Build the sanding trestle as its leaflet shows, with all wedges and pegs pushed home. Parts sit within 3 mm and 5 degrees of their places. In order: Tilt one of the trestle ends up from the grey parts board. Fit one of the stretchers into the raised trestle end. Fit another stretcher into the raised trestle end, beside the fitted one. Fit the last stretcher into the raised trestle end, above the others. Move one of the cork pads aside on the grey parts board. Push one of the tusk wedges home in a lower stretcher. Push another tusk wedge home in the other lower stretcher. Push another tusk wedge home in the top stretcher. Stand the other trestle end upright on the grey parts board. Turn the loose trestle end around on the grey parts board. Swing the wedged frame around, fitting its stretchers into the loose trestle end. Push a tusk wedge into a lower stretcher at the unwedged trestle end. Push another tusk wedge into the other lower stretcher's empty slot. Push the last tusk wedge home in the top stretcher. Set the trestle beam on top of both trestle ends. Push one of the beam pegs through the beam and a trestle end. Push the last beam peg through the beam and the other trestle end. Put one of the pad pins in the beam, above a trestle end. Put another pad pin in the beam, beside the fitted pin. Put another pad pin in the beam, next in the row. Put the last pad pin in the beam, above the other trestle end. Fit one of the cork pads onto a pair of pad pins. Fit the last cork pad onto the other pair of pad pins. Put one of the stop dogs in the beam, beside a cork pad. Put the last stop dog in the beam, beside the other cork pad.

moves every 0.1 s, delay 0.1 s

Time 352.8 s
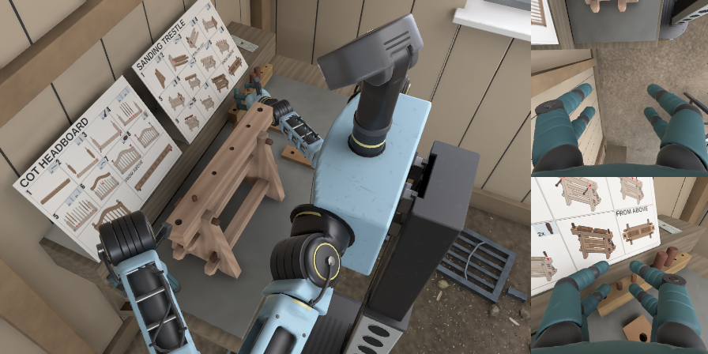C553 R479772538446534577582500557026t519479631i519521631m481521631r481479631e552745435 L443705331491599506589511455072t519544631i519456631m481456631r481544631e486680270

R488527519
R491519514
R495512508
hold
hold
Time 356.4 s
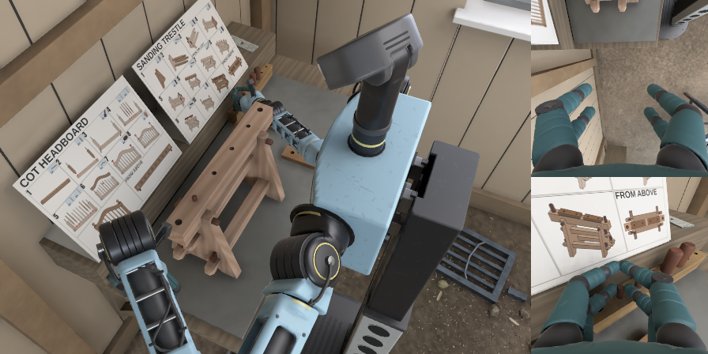C553 R474777544446534577582500557000t519494630i519507630m481514631r481489631e548744441 L443705332491599505589511455072t519544631i519456631m481456631r481544631e487680270

R496451477500487501500
R492451467500481501500
R490453459500476501500
R488454455500473501500
R488455453500472501500
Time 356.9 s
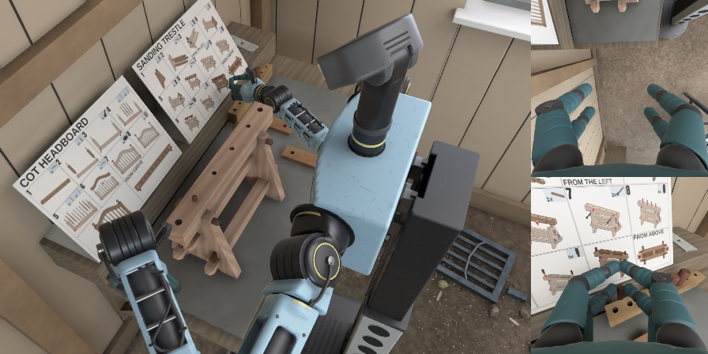C553 R472757534432534565569500572000t519494630i519507631m481514631r481490631e565746445 L443705332491599505589511455072t519544631i519456631m481456631r481544631e486680270

R487454452500472501500
R487454452500472501500
R488454453500472500500e530485543
R488455453500472500500
R489455454500472500500
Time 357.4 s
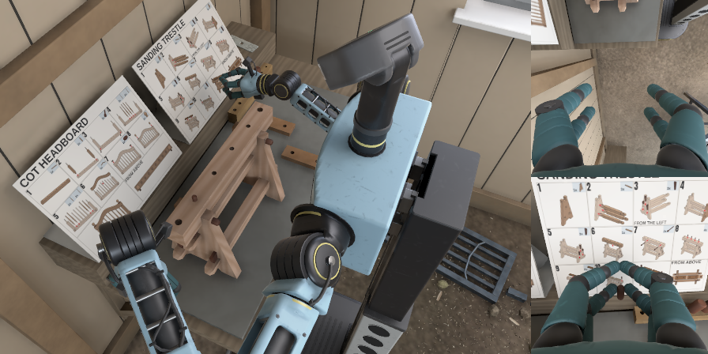C553 R466739515414534538540500592000t519494630i519507631m481514631r481490631e578743459 L443705332491599505589511455072t519544631i519456631m481456631r481544631e486680270

R489456453500472501500
R491457452500472501500
R492462450500472501500
R495466449500472500500
R497472447500472500500
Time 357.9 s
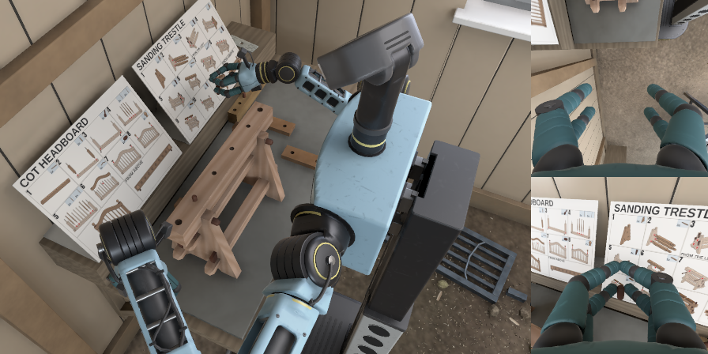C553 R462723496406533505505500600000t519494630i519507631m481514631r481489631e580736472 L443705332491599505589511455072t519544631i519456631m481456631r481544631e486680270

R500476445500472500500
R502481442500473501500
R504485440500473501500
R505488439500473501500
R505489439500473500500
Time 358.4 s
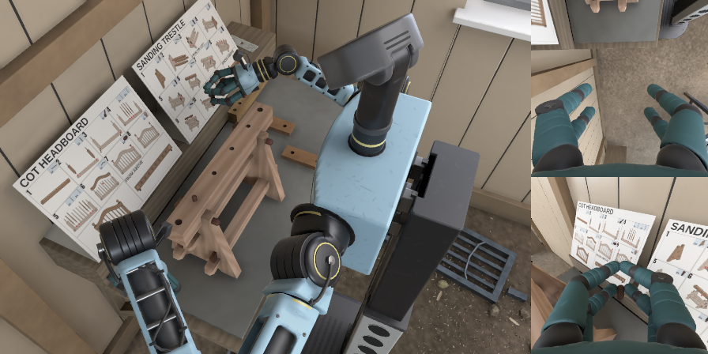C553 R462715473410534472470499596000t519494630i519507631m481514631r481489631e578733479 L443705332491599505589511455072t519544631i519456631m481456631r481544631e486680270

R505489439499473500500
R505490439500472500500
R505490438500472500500
R505490438500473500500
R505489438499473500500
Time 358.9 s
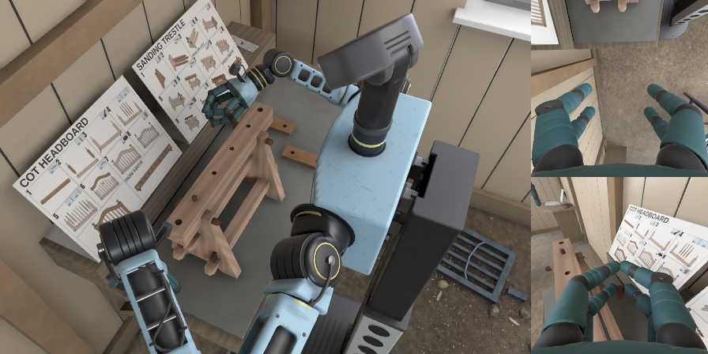C553 R464712451424534445442499581000t519494630i519507631m481514631r481489631e572732481 L443705332491599505589511455072t519544631i519456631m481456631r481544631e486680270

R506490438499473500500
R505490438499473500500
R505492441500474500500
R504501453500479500500
R503512469500486500500
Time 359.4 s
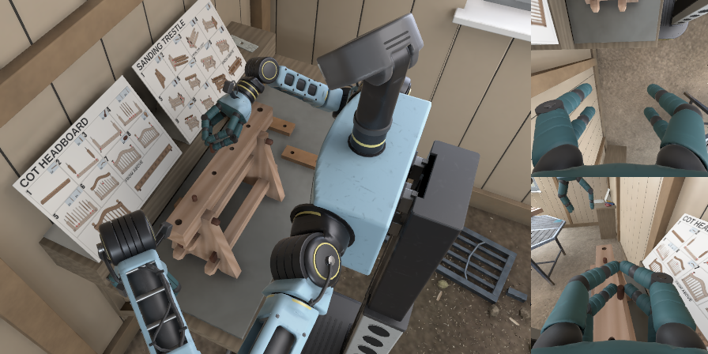C553 R466709427447534422417500556000t519494630i519507631m481514631r481489631e558732481 L443705332491599505589511455072t519544631i519456631m481456631r481544631e486680270

R502514483500492500500
R502511492
hold
hold
hold
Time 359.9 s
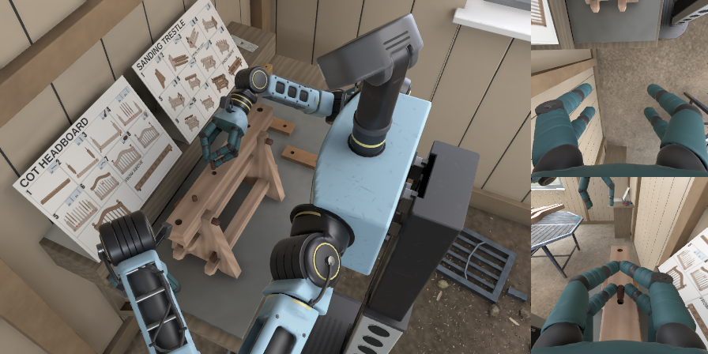C553 R467712418458534416411500545000t519494630i519507631m481514631r481489631e554733479 L443705332491599505589511455072t519544631i519456631m481456631r481544631e487680270

hold
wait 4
R501503500501500500500
R501506500503500499500
R501509500
R501510500
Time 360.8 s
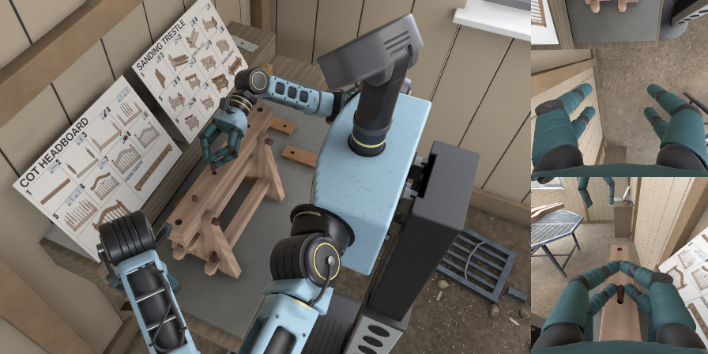C553 R466714418458535417411500545000t519494630i519507631m481514631r481489631e554733479 L443705332491599505589511455072t519544631i519456631m481456631r481544631e487680270

R501512500
R502513500
R502514500
R502513500
R501510500
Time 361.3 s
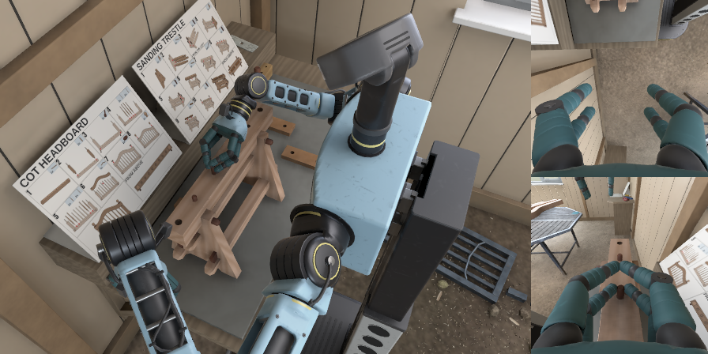C553 R466718418458537417411500545000t519494630i519507631m481514631r481489631e556733478 L443705332491599505589511455072t519544631i519456631m481456631r481544631e487680270

R501506500
hold
hold
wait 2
Rt500498500i500501499m500497499r500502499
Rt500490501i500508501m500503500r500495500
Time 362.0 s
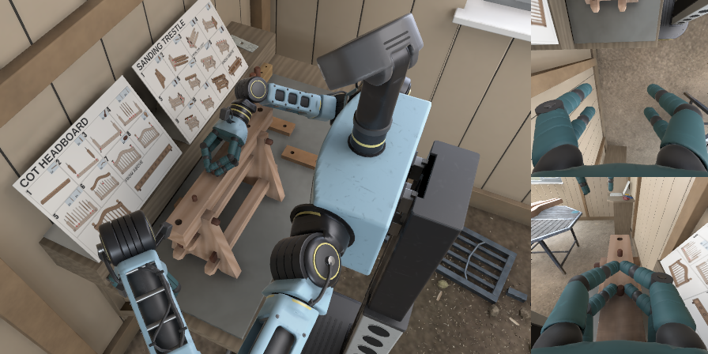C553 R466721418458537417411500545000t519494630i519507631m481514631r481489631e557734478 L443705332491599505589511455072t519544631i519456631m481456631r481544631e487680270

Rt500486501i500513501m500507500r500490500
Ri500512501m500507500r500490500
Rr500493500
Rr500497500
Rt500499500
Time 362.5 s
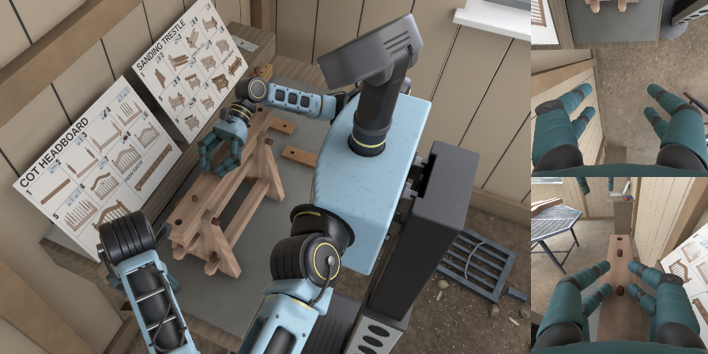C553 R466721418458537417411500545023t519480631i519520631m481520631r481480631e557734478 L443705332491599505589511455072t519544631i519456631m481456631r481544631e487680270

R503497503
R508484515500501500500
R513471531500503500500
R513472546500509500500e519491515
R510482555500516500500
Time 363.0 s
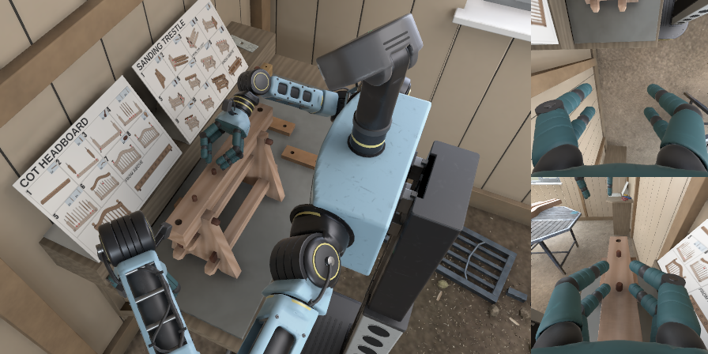C553 R469715425455537419412500548026t519479631i519521631m481521631r481479631e559732481 L443705331491599506589511455072t519544631i519456631m481456631r481544631e487680270

R506494559500521501500
R502502560500524501500
R500505560501526501500
R499507560501527500500
R500508560501527500500
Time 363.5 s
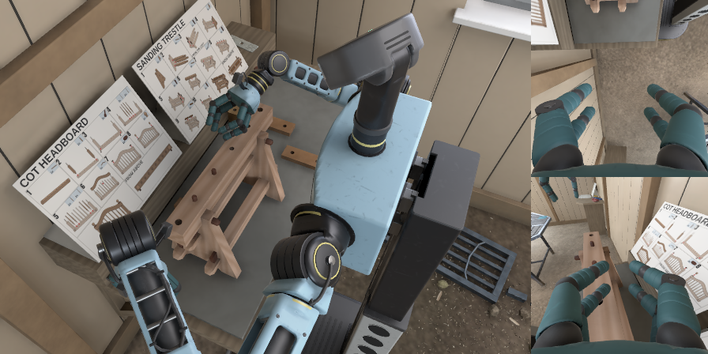C553 R469714446435537434428499570026t519479631i519521631m481521631r481479631e571730483 L443705332491599506589511455072t519544631i519456631m481456631r481544631e487680270

R500508560500527500500
R499508560500527500500
R499508560500527500500
R499508560501527500500
R499509560501527500500
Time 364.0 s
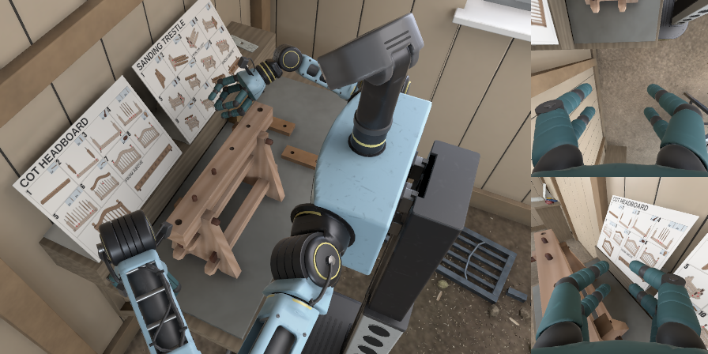C553 R468717469416537460457499590026t519479631i519521631m481521631r481479631e581729481 L443705332491599505589511455072t519544631i519456631m481456631r481544631e487680270

R500511558501527500500
R502513557500527501500
R505518555500527501500
R507521553500527501500
R510527549500527500500
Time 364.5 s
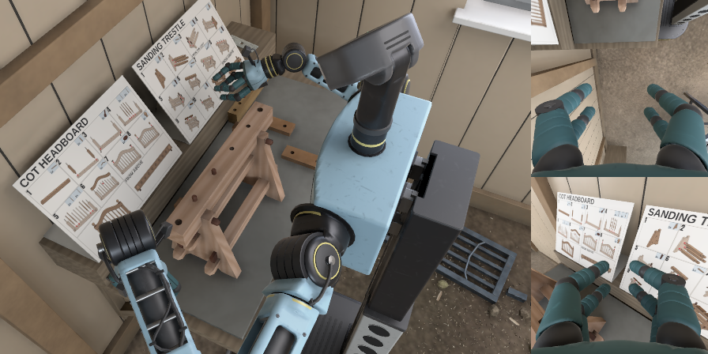C553 R467723494407536494493499600026t519479631i519521631m481521631r481479631e586732476 L443705332491599505589511455072t519544631i519456631m481456631r481544631e487680270

R512532547501528500500
R515537544500528500500
R517540542500528501500
R518542541500527501500
R519543541500527501500
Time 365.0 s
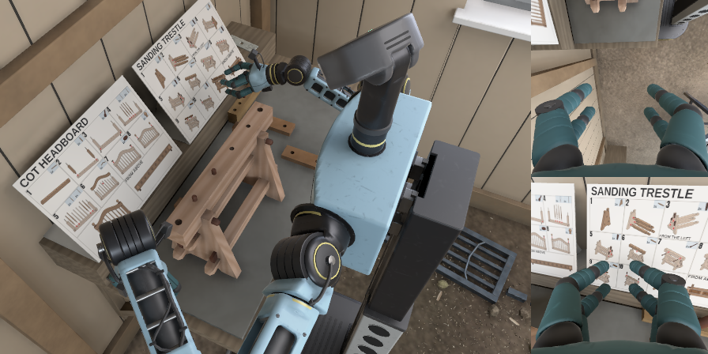C553 R472734511410536524525499597026t519479631i519521631m481521631r481479631e587737467 L443705332491599505589511455072t519544631i519456631m481456631r481544631e486680270

R519544540501527500500
R519544540500528500500
R518544540500528500500
R518544540500528501500
R518544539500527501500
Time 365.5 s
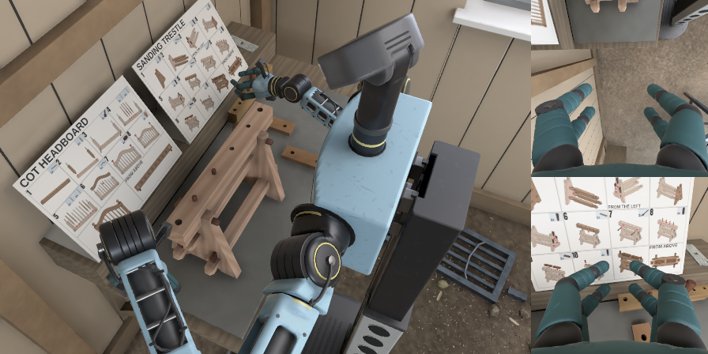C553 R479751528423535554557500582026t519479631i519521631m481521631r481479631e580744451 L443705332491599505589511455072t519544631i519456631m481456631r481544631e486680270

R517544539500526500500
R511545538500523500500
R505544535500519500500
R500534524500513500500
R499520513
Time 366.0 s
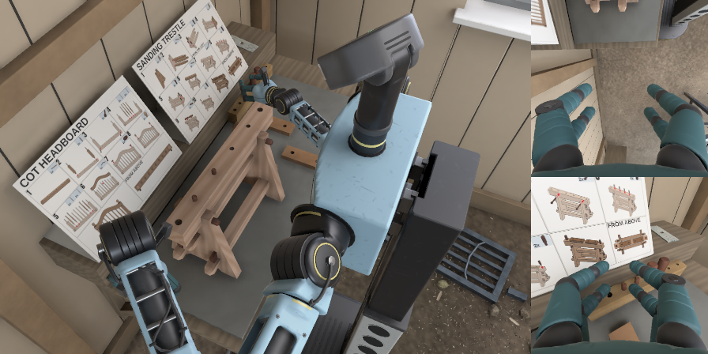C553 R483768545443534575580500560026t519479631i519521631m481521631r481479631e560746442 L443705332491599505589511455072t519544631i519456631m481456631r481544631e487680270

hold
hold
hold
hold
R497511507
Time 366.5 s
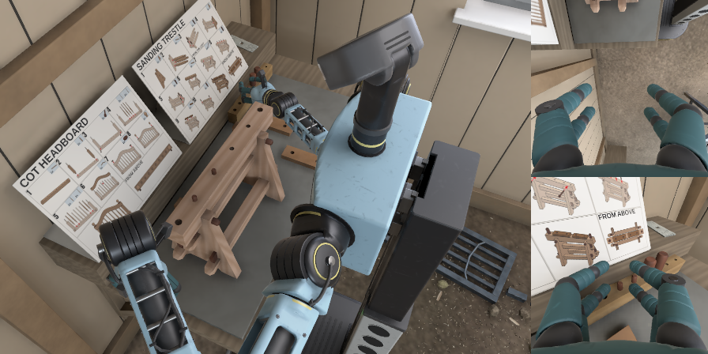C553 R483771546446534577582500558026t519479631i519521631m481521631r481479631e557746441 L443705331491599505589511455072t519544631i519456631m481456631r481544631e487680270

R493520513
R490526518500500499500
R489526518
R492519514
R495512508
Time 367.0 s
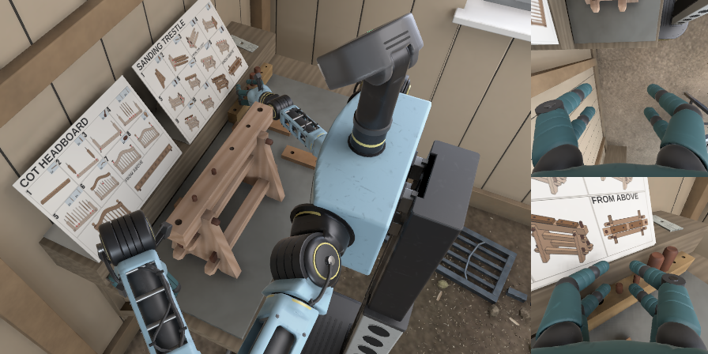C553 R479779551446534577582500558026t519479631i519521631m481521631r481479631e552745448 L443705332491599505589511455072t519544631i519456631m481456631r481544631e487680270

hold
hold
hold
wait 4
R501498501t500506500i500494500m500495500r500505500
hold
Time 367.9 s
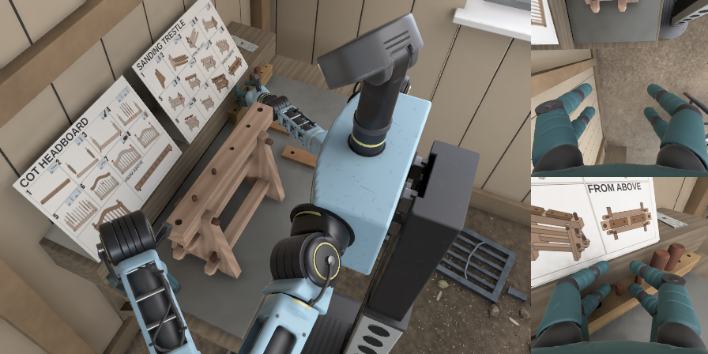C553 R479780552446535577582499558026t519479631i519521631m481521631r481479631e551744449 L443705332491599505589511455072t519544631i519456631m481456631r481544631e487680270

R500498501t500506500i500494500m500495500r500506500
Rt500506500i500494500m500495500r500506500
Rt500506500i500494500m500495500r500505500
Rt500506500i500494500m500495500r500506500
Rt500506500i500494500m500495500r500506500
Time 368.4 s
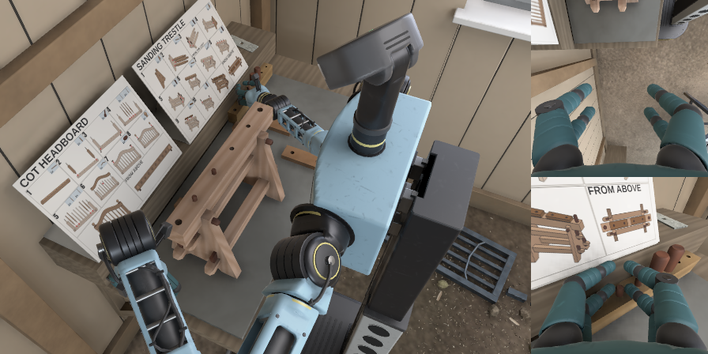C553 R479780553446535577582499558008t519488631i519512631m481514631r481487631e551744449 L443705332491599505589511455072t519544631i519456631m481456631r481544631e487680270

Rt500506500i500494500m500499500r500501500
Rt500502499i500497499m500496499r500504498
Rt500503498i500494497m500492497r500508497
Rt500502498i500496497m500494497r500507497
hold
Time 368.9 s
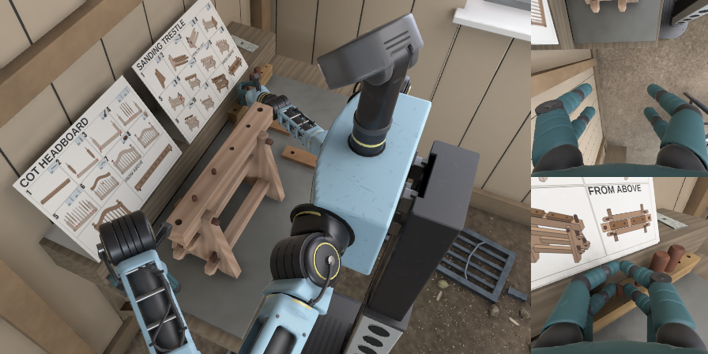C553 R478780553446535577582499558000t519494631i519507631m481513632r481488632e551744449 L443705332491599505589511455072t519544631i519456631m481456631r481544631e487680270

hold
Rm500494498
hold
hold
R501486500
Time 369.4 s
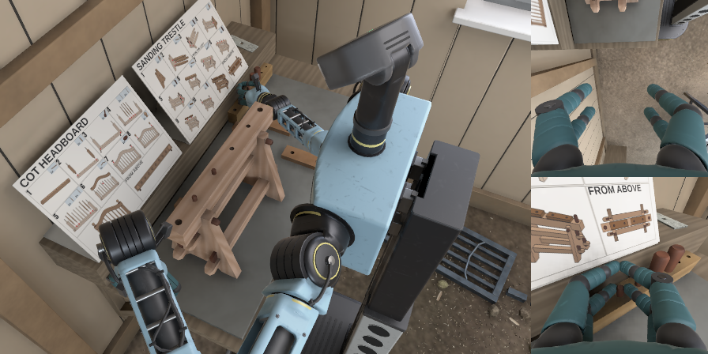C553 R478780553446535577582499558000t519494631i519507630m481513631r481489631e551744449 L443705332491599505589511455072t519544631i519456631m481456631r481544631e487680270

R502472499
R501458495500497500500
R501452488500493500500e523504500
R499450477500487500500e539504507
R498451467500481500500e552502514
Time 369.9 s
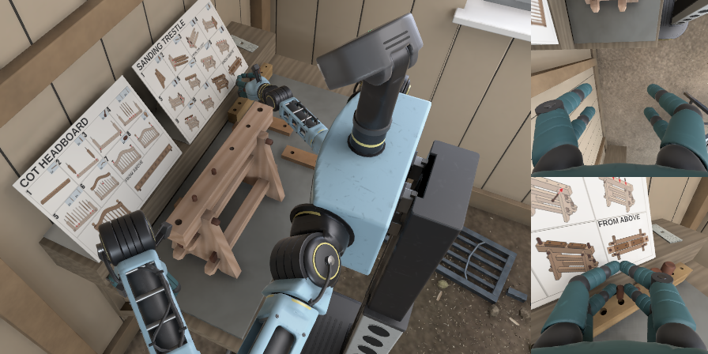C553 R479766550442535574579499562000t519494631i519507630m481513631r481489631e557745448 L443705332491599505589511455072t519544631i519456631m481456631r481544631e487680270

R496452459500476500500
R494453455500473500500
R494454453499472500500
R493455452499472500500
R494455452499472500500
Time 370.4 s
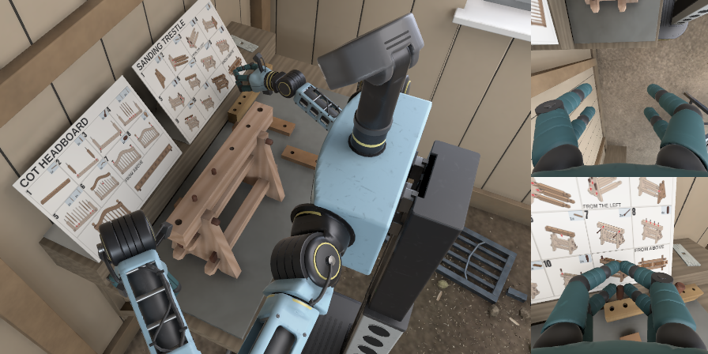C553 R476748533422535552556499583000t519494631i519507630m481513631r481489631e577743457 L443705332491599505589511455072t519544631i519456631m481456631r481544631e487680270

R494454452500472500500
R494453453500472500500
R494454453500472500500
R495455453499472500500
R496457453499472500500
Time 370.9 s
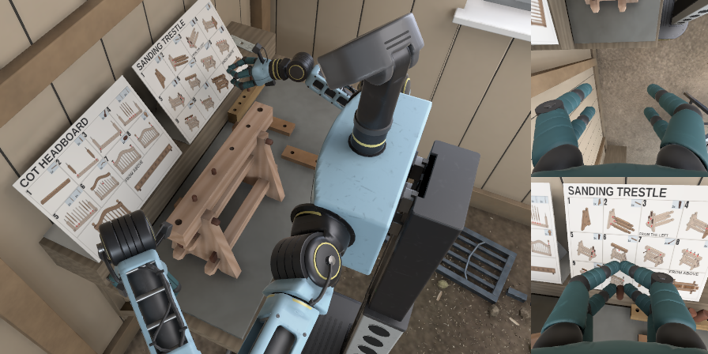C553 R473730515409536522523499597000t519494631i519507630m481513631r481489631e588735470 L443705332491599505589511455072t519544631i519456631m481456631r481544631e486680270

R497461453499472500500
R498466452500472500500
R499471451500472501500
R501476451500473501500
R502481450499473501500
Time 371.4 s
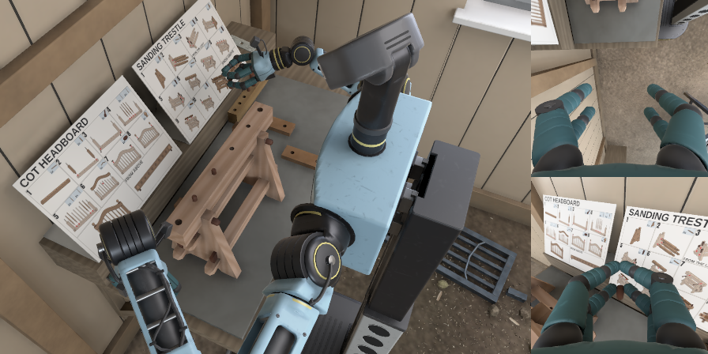C553 R472717495407536489488499599000t519494631i519507630m481513631r481489631e590728479 L443705332491599505589511455072t519544631i519456631m481456631r481544631e486680270

R503485449499473501500
R504488449499473501500
R504490449499473501500
R504490449500473501500
R504490448500473500500
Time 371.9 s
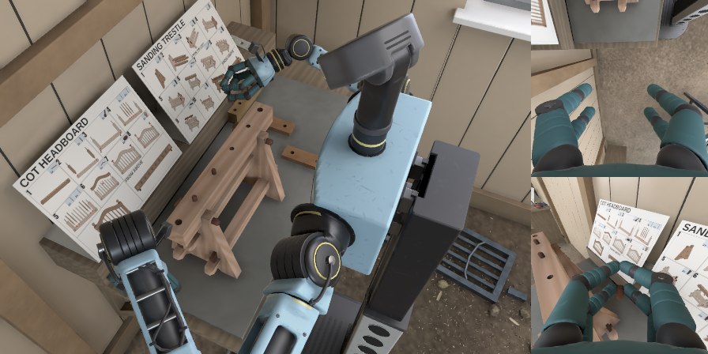C553 R473713475417535457454499589000t519494631i519507630m481513631r481489631e587726483 L443705332491599505589511455072t519544631i519456631m481456631r481544631e486680270

R504490448500473500500
R504491448499473500500
R504491448499473501500
R504491448499473501500
R503491448499473501500
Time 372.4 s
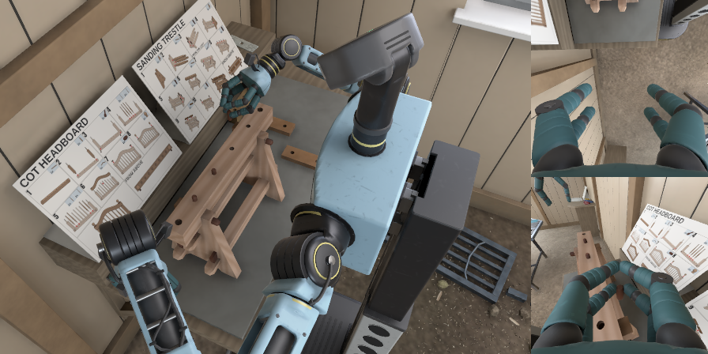C553 R475709454436535431426499568000t519494631i519507630m481513631r481489631e578725487 L443705332491599505589511455072t519544631i519456631m481456631r481544631e486680270

R503493450499474500500
R502502461499479500500
R502512474500486500500
R502515486500492500500
R502511493500496501500
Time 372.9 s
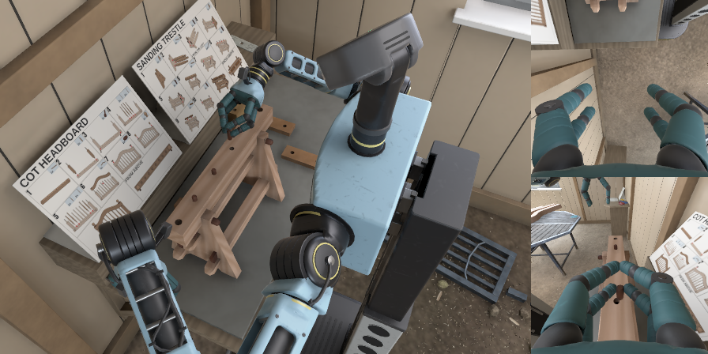C553 R476710440455535417412500547000t519494631i519507630m481513631r481489631e569726488 L443705332491599505589511455072t519544631i519456631m481456631r481544631e487680270

hold
hold
hold
hold
hold
hold
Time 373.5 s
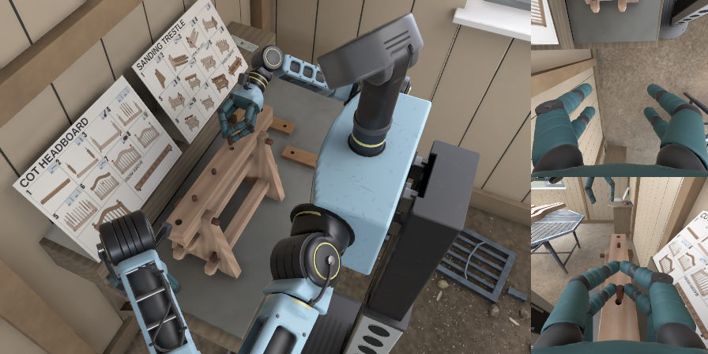C553 R476712438457534416411499545000t519494631i519507630m481513631r481489631e568727487 L443705332491599505589511455072t519544631i519456631m481456631r481544631e487680270

hold
R502503499502500498500
R502506498504500497500
R502510498
R502511499
R502513500
R502513500
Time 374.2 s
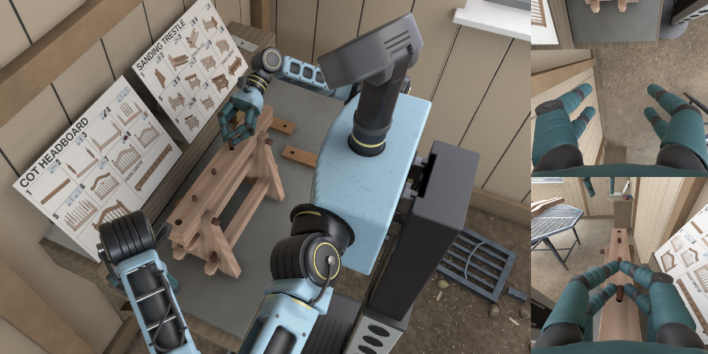C553 R476716438458538418411500545000t519494631i519507630m481513631r481489631e569727487 L443705332491599505589511455072t519544631i519456631m481456631r481544631e487680270

R502514500
R502514500
R501511500
hold
hold
